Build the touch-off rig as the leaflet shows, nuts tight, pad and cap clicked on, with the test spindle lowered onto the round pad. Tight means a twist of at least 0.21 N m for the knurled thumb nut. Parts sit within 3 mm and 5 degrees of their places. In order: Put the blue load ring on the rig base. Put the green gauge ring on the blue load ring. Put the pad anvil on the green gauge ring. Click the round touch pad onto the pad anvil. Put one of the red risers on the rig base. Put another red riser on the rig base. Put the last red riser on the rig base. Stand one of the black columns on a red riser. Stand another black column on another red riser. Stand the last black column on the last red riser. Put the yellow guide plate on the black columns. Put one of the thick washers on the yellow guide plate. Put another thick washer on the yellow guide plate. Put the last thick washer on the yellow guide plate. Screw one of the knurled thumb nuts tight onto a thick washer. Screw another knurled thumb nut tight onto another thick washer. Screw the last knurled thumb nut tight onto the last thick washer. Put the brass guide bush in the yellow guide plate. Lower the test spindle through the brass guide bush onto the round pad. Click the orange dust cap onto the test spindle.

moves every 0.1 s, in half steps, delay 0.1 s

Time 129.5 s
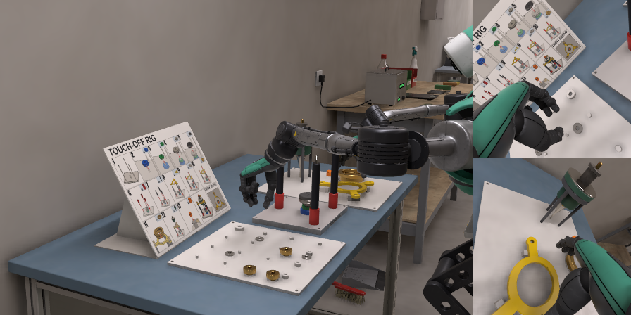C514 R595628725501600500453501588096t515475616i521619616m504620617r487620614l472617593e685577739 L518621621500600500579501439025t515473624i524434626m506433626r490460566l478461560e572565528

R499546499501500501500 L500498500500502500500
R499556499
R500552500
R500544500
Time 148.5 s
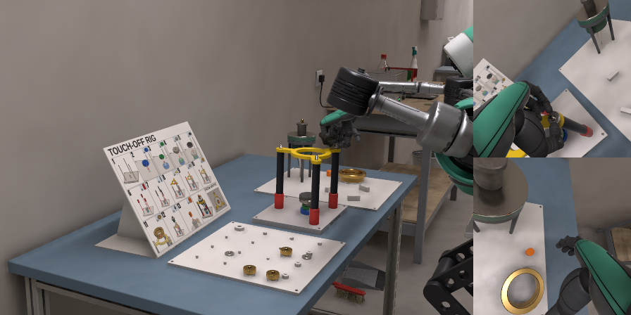C514 R601617776515595471456533584096t515475616i521619616m504620617r488620614l472615594e684563739 L576600683499600500579500439010t518471607i518437608m506455563r490457556l478458551e567545587

L500496500t500503500i500497500
L500488500t500503500i500497500
L499466499t499506500i499493500m500501504r500501504l500501501
L495448491500502500500t499504500m500502507l501502505
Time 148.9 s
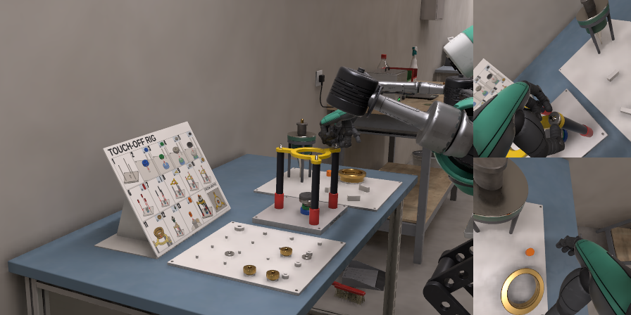C514 R600617776515594471456533584096t515475616i521619616m504620617r488620614l472615594e684564739 L576599683500600500579500439014t518474607i518434608m506455563r490457556l478458551e567545587

L471458464500504500500m500502508r500503505l500501504e496484452
L444480435500506500500m500500506r500501505l500501503e486500417
L428494417500506500500m500500504r500501505l500500502e483514400
L426498413500506500500r500499503e489520398
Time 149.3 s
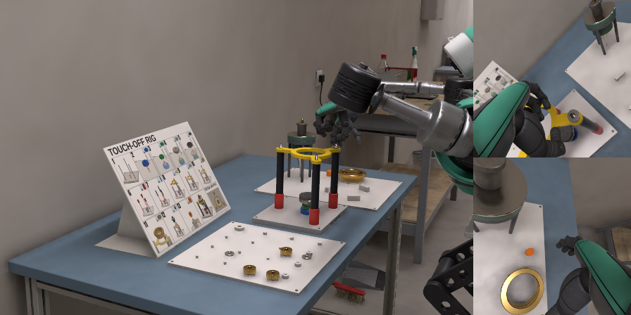C514 R601617776515594471456533584096t515475616i521619616m504620617r488620614l472615594e684563739 L570591676499600500578501437020t517478607i517428608m506457571r490460562l478460555e566543577

L429504416500506500500i500501499r500500502l501500502e496522399
L429506419500506500500
L429512419499506499500l500500502
L430524417499506499500m500499501l500500502
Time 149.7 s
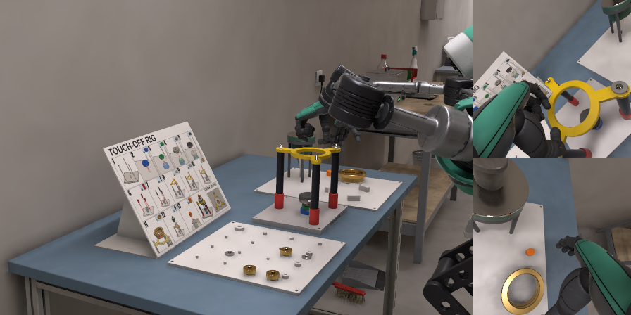C514 R600617776515594471456533584096t515475616i521619616m504620617r488620614l472615594e684563739 L554592659499600501575501433020t517478607i517429607m506457574r490460566l479460557e565547557

L432534419499508501500
L433544423499508501500e518534428
L436550426500506500500e520530440
L438554429500506500500e522530444
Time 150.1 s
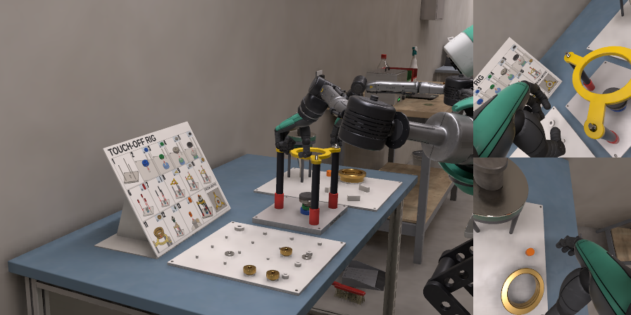C514 R600617776515594471456533584096t515475616i521619616m504620617r488620614l472615594e684563739 L540598643499600500571501429020t517478607i517429607m506456574r490460566l479461559e567555540

L440556427500506500500e523530448
L438558429500506500500
L437556427500506500500
L437558427500506500500
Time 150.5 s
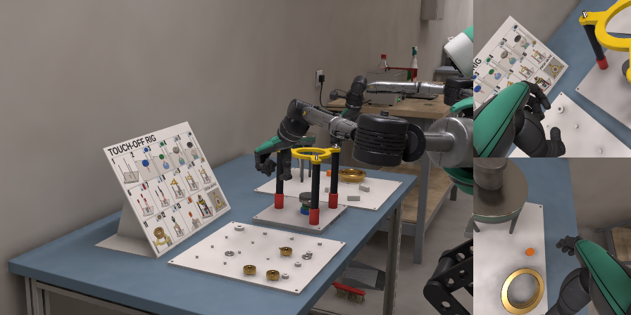C514 R600617776515594471456533584096t515475616i521619616m504620617r488620614l472615594e684563739 L529608630500600500568500427020t517478607i517429607m506456575r490460566l479461559e572561530

L439556426500506500500
L440556427500506500500
L438556429500506503500
L440556430500506503500
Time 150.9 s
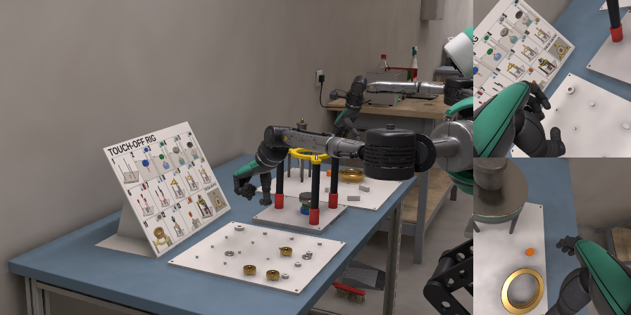C514 R600617776515595471456533584096t515475616i521619616m504620617r488620614l472615594e684563739 L514622613500600500564500423020t517478607i517429607m506456575r490460566l479461559e575567524

L444552435
L449544440500504500500e497510503
L463532458500504500500e496504507
L475520474
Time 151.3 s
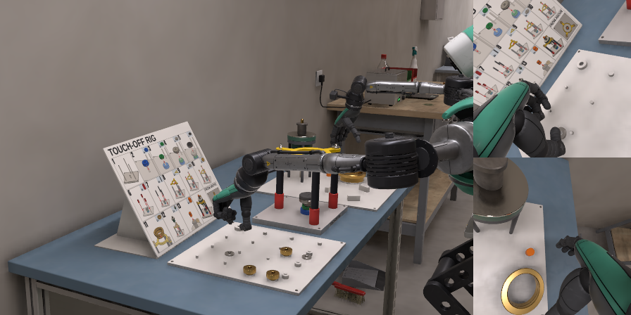C514 R600617776515595471456533584096t515475616i521619616m504620617r488620614l472615594e684563739 L502633600500600501561500421020t517478607i517429607m506456575r490460566l479461559e576570524

L489508488
hold
hold
hold
L501520499
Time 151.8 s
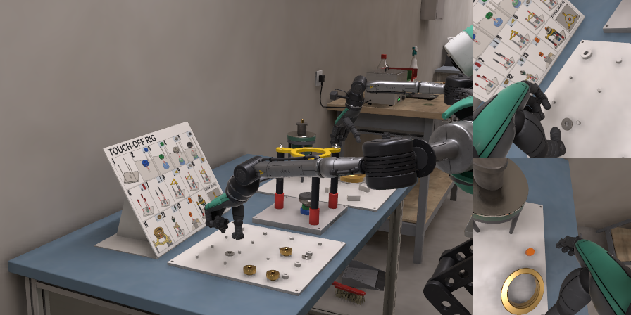C514 R600617776515595471456533584096t515475616i521619616m504620617r488620614l472615594e684563739 L498636597500600501560501420020t517478607i517429607m506456575r490460566l479461559e575571524

L501538499500502500500
L501548499
L500544500
L501538501
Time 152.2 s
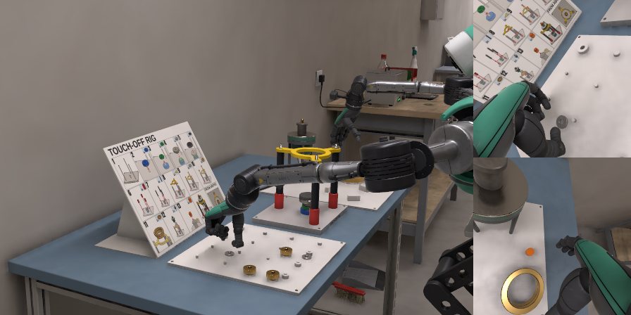C514 R600617776515595471456533584096t515475616i521619616m504620617r488620614l472615594e684563739 L498642597500600501560501420020t517478607i517429607m506456575r490460566l479461559e574572525

L501528501
L500514500
hold
L500500500
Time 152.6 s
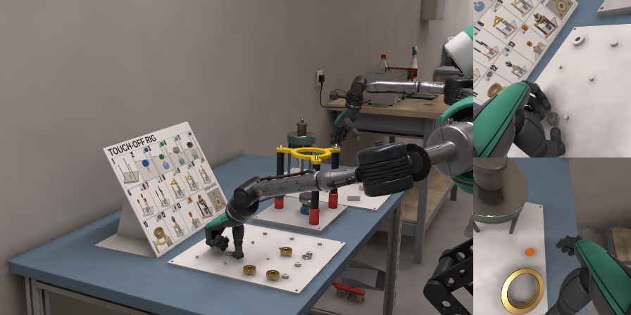C514 R600617776515595471456533584096t515475616i521619616m504620617r488620614l472615594e684563739 L498648597500600501560501420020t517478607i517429607m506456575r490460566l479461559e574574527

hold
Lt500497499i500502500
Lt501495500i501504501
Li501504501
Li500505500
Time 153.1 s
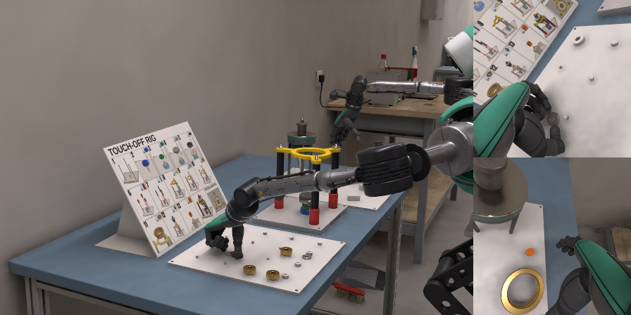C514 R600617776515595471456533584096t515475616i521619616m504620617r488620614l472615594e684563739 L498648597500600501560501420015t517474607i517432608m506456574r490460566l479461559e574574527

L501500499t500498500i500505500
Li500505500
Lt500498499i501505500
Lt500501499i500501499
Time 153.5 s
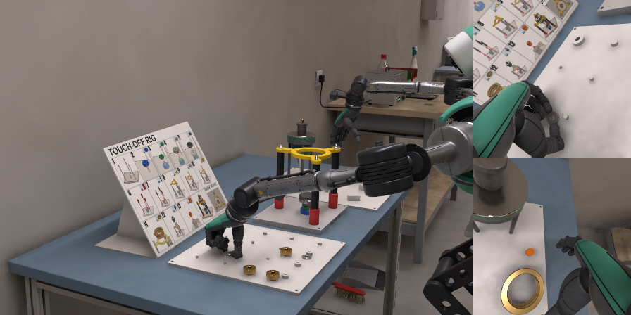C514 R600617776515595471456533584096t515475616i521619616m504620617r488620614l472615594e684563739 L498648597500600501560501420011t517472607i518437608m506456574r490460566l479461559e574574527

Lt500498498i500502498m500500498r500500499l500500499
Lt500497499i500503498m500500497r500500497l500500497
Lt500496499m500500497
Lm500500497r500500497
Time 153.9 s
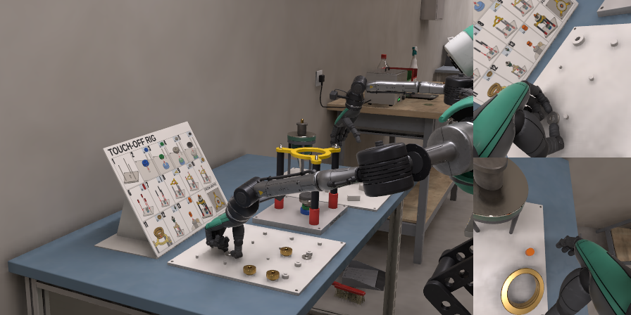C514 R600617776515595471456533584096t515475616i521619616m504620617r488620614l472615594e684563739 L498648597500600501560501420010t517471606i518437607m506456573r490460565l478460558e574574527

Li501505499m500500497r500500497l501499498
Li501505498m500500497l501499498
Lm500500497r500500497l501499498
L501498501
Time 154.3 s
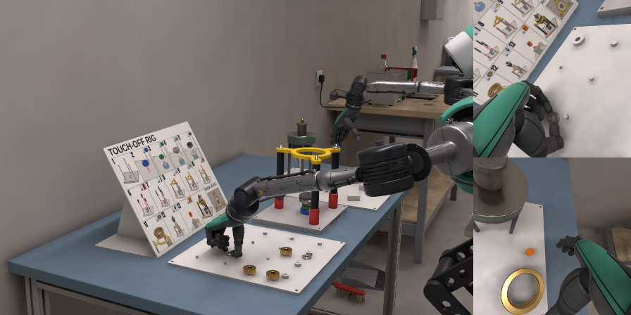C514 R601617776515595471456533584096t515475616i521619616m504620617r488620614l472615594e684563739 L498648597500600501560501420009t518471606i518437608m506456569r491460561l479460555e574574526

L504476510m500500497r500499497l500500498
L508452523
L520438550t500497498m500500497r499499498l500500498e496472504
L532440575e488474514
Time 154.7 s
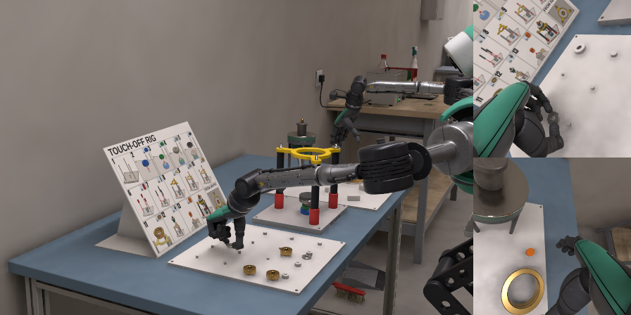C514 R600617776515594471456533584096t515475616i521619616m504620617r488620614l472615594e684563739 L499642600500600501560501420009t518471607i518437608m506456565r491459558l479459553e574573526

L536440587e484476524
L537444589m500499499r500499499l500499499
L535440590
L537444589
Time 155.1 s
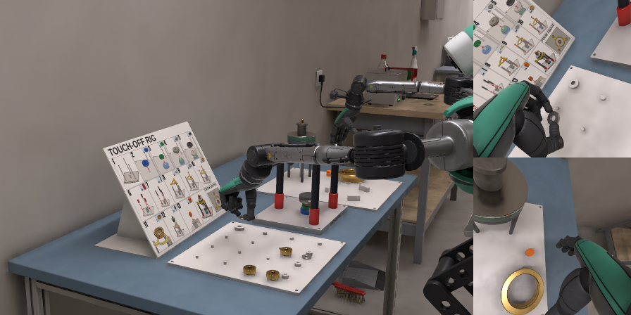C514 R600616776515595471456533584096t515475616i521619616m504620617r488620614l472615594e684563739 L506631615500600501560501420009t518471607i518437608m506456564r490459557l479459552e571568530

L535442590r500498499
L537442592e479472547
L537442589e480466552
L537442589
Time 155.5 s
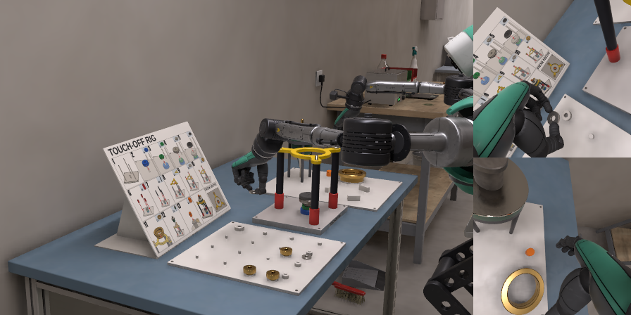C514 R600617776515594471456533584096t515475616i521619616m504620617r488620614l472615594e684563739 L515618636500600500560501420010t518471607i518437608m506455563r490457556l478458551e567563539

L537442589
L537442589
L537444589
L537444589e493466575
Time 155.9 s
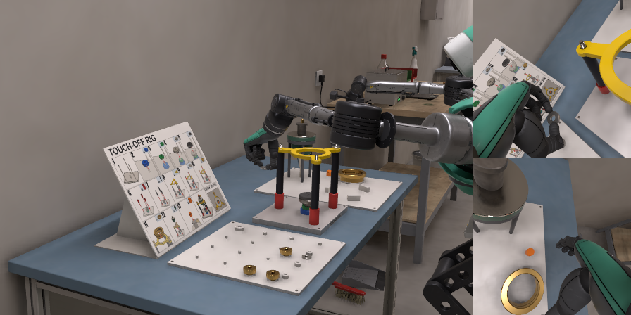C514 R600617776515595471456533584096t515475616i521619616m504620617r488620614l472615594e684563739 L523606654500600500560500420010t518471607i518437608m506455563r490457555l478458551e563558552

L537442589
L536442587
L536448585
L532456577
